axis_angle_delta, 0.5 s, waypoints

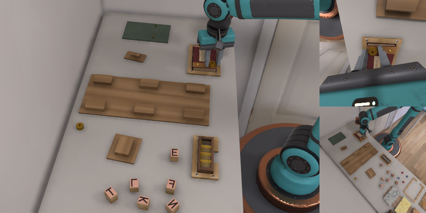R 304 -304 40, 0 1 -100, 99 -11 0, 29. Camera 795 606 906, -22 -64 -73, -95 30 2

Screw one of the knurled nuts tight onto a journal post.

position: 0.0 0.0 0.0; rotation: 0.00 -0.01 1.00 70.4
